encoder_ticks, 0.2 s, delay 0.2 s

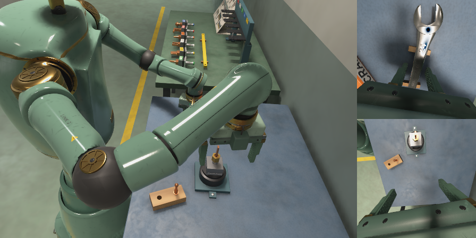R joints 102 62 -82 95 -132 130 77, 473 -366 287, 1 1 -100, 100 1 1, 110. L joints 52 14 -58 86 90 -126 -15, 469 72 20, 0 0 -100, -91 42 0, 46. Torso joints 376. Base. Camera 296 -739 740, 11 75 -65, 99 -10 5
3213,2750,1120,3133,546,3528,2926,110,2635,2207,1388,3022,3075,611,1872,46,376,0,0,2048

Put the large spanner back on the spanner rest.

3213,2750,1120,3133,546,3528,2926,110,2659,2216,1381,3047,3127,575,1916,46,376,0,0,2048
